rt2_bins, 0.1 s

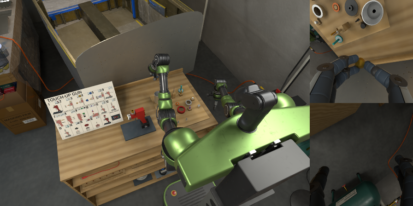R 634 -447 703, 28 -15 -95, 88 -37 31, 126, tips 0 -75 146, 12 74 147, -12 74 147. L 731 38 1090, 20 -34 -92, 53 83 -19, 7, tips 0 13 144, 12 -14 146, -12 -10 145. Base. Camera -181 422 2066, 57 -22 -79, -37 -93 -1

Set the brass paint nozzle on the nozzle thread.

0 128 128 128 128 128 128 0 128 128 128 128 128 128 128 128 128 122 147 133 124 122 116 255 128 128 128 128 128 128 128 128 128 128 128 128
